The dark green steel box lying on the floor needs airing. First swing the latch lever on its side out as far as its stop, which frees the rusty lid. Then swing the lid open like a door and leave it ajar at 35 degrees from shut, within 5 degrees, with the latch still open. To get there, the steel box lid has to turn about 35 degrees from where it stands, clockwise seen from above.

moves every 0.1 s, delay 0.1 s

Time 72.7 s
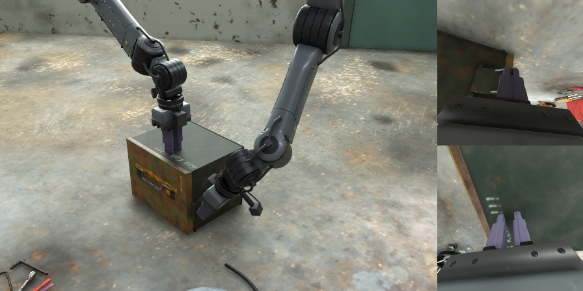C529 R468651515500600500572500569017e411550569 L489678479455584531444500417004e554563498

L515500492499481500500
L516500495499481500500
R497512503 L515500497500481500500
R498512502 L515500500500482500500
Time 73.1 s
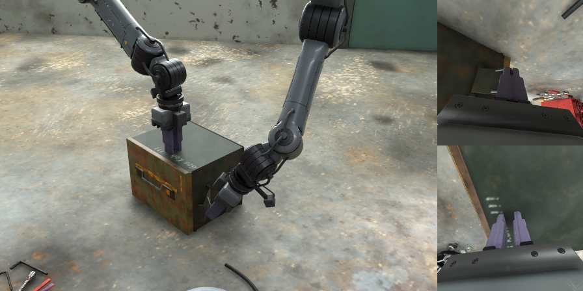C529 R468651515501600499572500569017e411550569 L494678479448584517468500405003e559562510

R498512501 L515500502500482500500
R499512501 L514500504500482500500
R499512500 L513500505500482499500
R500512500 L512500505500483499500e494492525
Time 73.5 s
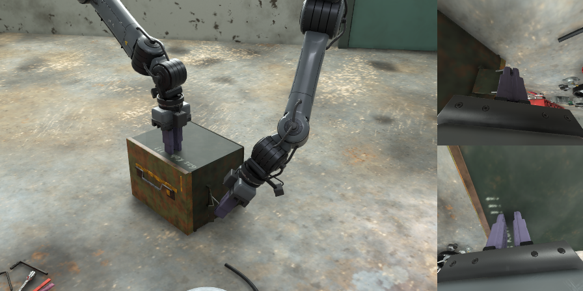C529 R468651515500600500572500569017e411551569 L500678480445584502496500400003e560560522

L511500505500485499500
L510500505500487499500
L508500504500490499500e503496511
L508500504500493500500e507497507
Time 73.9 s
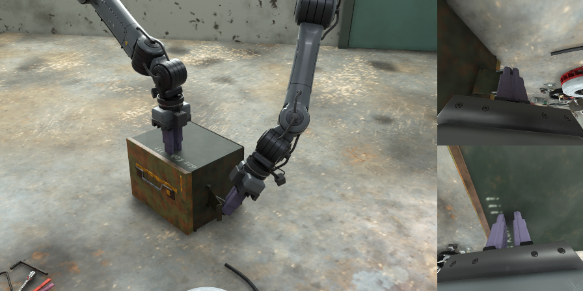C529 R468651515500600500572500569017e412551569 L503678482447584488521500402003e558557531

hold
R500512500500500500500
hold
hold
R499506499 L508500504500500499515
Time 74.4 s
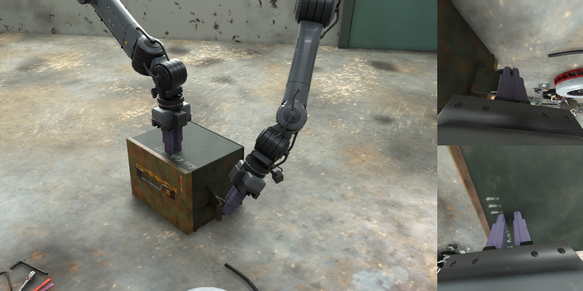C529 R468651515500600500572500569017e412551569 L503678482447584485527500404003e559557532

R499499498501500498500
R496488496503500496500
R495477494504500495500 L505499503500500500500
R486478489505500495500 L500500501
